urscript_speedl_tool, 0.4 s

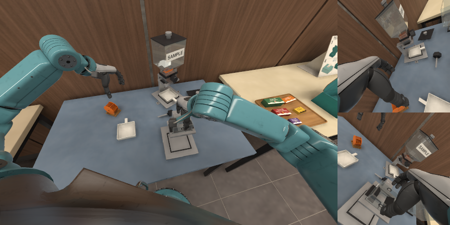R 56 369 264, -1 100 0, -19 0 98, 68, tips 16 5 125, 22 88 126, 4 88 126. L -242 334 408, 2 100 -1, -29 0 -96, 83, tips 15 2 124, 21 -95 126, 4 -96 125. Base. Camera 588, 0 78 62, 100 0 0

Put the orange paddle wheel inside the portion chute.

speedl(in_tool([-0.133, -0.005, -0.116, -0.01, -0.01, 0.51]), a=5) # right
rq_move(74) # right
set_thumb([0.000, 0.000, 0.000]) # right
set_index([0.000, 0.000, 0.000]) # right
set_middle([0.000, 0.000, 0.000]) # right
speedl(in_tool([-0.182, -0.030, 0.145, 0.01, 0.07, 0.06]), a=5) # left
rq_move(91) # left
set_thumb([0.000, -0.018, 0.000]) # left
set_index([0.000, 0.012, 0.000]) # left
set_middle([0.000, 0.013, 0.000]) # left
set_base([0.000, 0.000, 0.000])
